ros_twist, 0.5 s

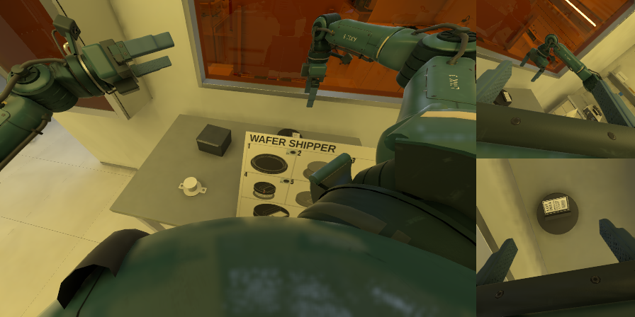R 426 -594 1075, -11 0 -99, -69 72 8, 110. L 487 -128 1288, -3 -100 9, -84 8 54, 110. Base. Head -34 51. Camera 93 -43 1406, 53 -35 -77, -56 -83 0

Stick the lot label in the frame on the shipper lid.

finished: true
